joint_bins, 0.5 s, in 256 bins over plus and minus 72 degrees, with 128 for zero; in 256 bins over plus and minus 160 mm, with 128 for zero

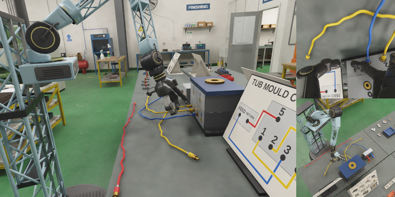R joints -9 50 -30 127 -38 -21 -21, 628 -204 114, 36 -21 -91, 60 80 5, 26, tips 0 -26 158, 30 125 157, 0 24 160, -30 122 160. Torso joints 701. Camera 260 -1000 457, 26 92 -30, 96 -29 -5

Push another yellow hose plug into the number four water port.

153 127 136 121 121 142 145 44 128 128 128 128 128 128 128 128 128 128 128 128 128
